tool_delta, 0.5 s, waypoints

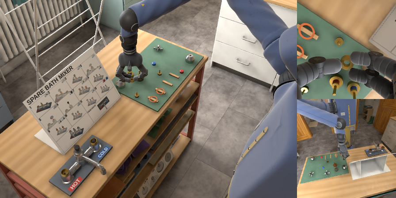R -91 1078 1103, 1 100 0, -100 1 7, 12, tips 0 -19 159, 15 15 160, -15 15 160. Base. Camera 1192, -1 74 67, 100 1 0

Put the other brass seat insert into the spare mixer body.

R694575490500501490488t500504497i500497498m500497498 B500500500
